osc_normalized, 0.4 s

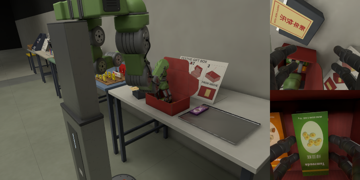R 499 69 32, 0 0 -100, 0 100 0, 58, tips 18 -41 146, 18 33 146, -18 35 146, -18 -39 146. L 532 303 199, 8 -30 -95, 97 26 0, 66, tips 18 41 146, 18 -41 147, -18 -41 147, -18 41 147. Base. Camera -372 -832 598, 54 76 -36, 80 -60 -7

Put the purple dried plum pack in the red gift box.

[0.000, 0.001, 0.076, 0.000, 0.000, 0.000, -0.04, 0.000, 0.019, 0.000, 0.000, 0.033, 0.000, 0.000, 0.021, 0.000, 0.000, 0.000, 0.000, 0.000, 0.000, 0.000, 0.000, 0.000, 0.000, -0.05, 0.000, 0.000, 0.000, 0.000, 0.000, 0.000, 0.000, 0.000, 0.000, 0.000, 0.000, 0.000, 0.000, 0.000, 0.000]
